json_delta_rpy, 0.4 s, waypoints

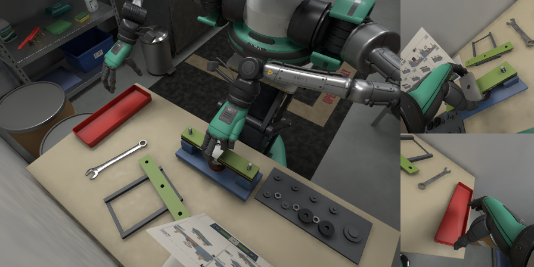R 404 -341 956, 0 2 -100, 98 -19 -1, 96, tips 15 -12 123, 21 106 124, 4 106 125, -13 107 122, -28 104 102. L 443 77 972, 0 0 -100, -100 1 0, 75, tips 15 -3 124, 24 -93 126, 7 -93 125, -9 -40 60, -20 -39 54. Base. Camera 772 282 1542, -46 -38 -80, -60 80 -3

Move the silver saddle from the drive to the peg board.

{"right": {"position": {"x": 0.0, "y": 0.1, "z": 0.0}, "rotation": {"roll": -0.1, "pitch": 0.0, "yaw": 0.2}, "thumb": {"thumb_x": -0.1, "thumb_y": 0.0, "thumb_z": 0.0}}, "left": {"position": {"x": -4.0, "y": 41.3, "z": 28.1}, "rotation": {"roll": -0.1, "pitch": 0.5, "yaw": 0.5}, "grip": 0.63, "thumb": {"thumb_x": 1.0, "thumb_y": -19.2, "thumb_z": -0.5}, "index": {"index_x": -0.5, "index_y": 9.6, "index_z": 0.7}, "middle": {"middle_x": -0.3, "middle_y": 7.7, "middle_z": -0.3}, "ring": {"ring_x": 0.0, "ring_y": -1.1, "ring_z": -2.9}, "little": {"little_x": -0.4, "little_y": -1.4, "little_z": -2.6}}, "base": {"forward": -0.2, "left": 0.0, "turn_left": 0.0}}
